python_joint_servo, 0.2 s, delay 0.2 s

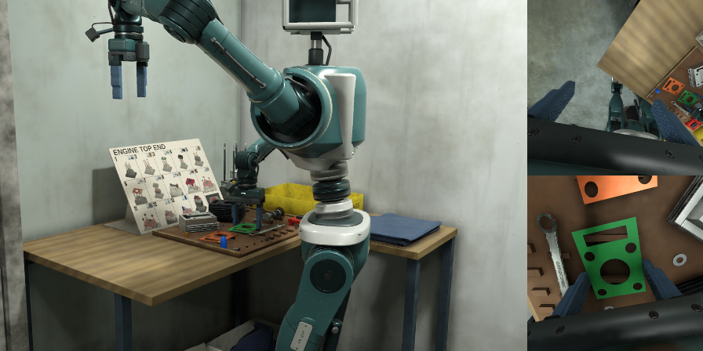R joints 62 68 -104 127 -124 67 -11, 278 -266 850, -2 0 -100, 98 -20 -2, 75. L joints 141 43 -117 94 126 -98 45, 429 231 1283, 0 0 -100, 0 -100 0, 110. Torso joints 480. Base. Camera -189 1443 1330, 23 -96 -18, -97 -24 2
right.servo_j([1.088, 1.188, -1.822, 2.221, -2.161, 1.167, -0.190])
right.gripper.move(0.075)
left.servo_j([2.463, 0.745, -2.049, 1.634, 2.200, -1.714, 0.778])
left.gripper.move(0.110)
torso.move(0.480)
base.move(0.000, 0.000, 0.000)

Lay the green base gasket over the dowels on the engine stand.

right.servo_j([1.158, 1.262, -1.757, 2.310, -2.063, 1.251, -0.174])
right.gripper.move(0.065)
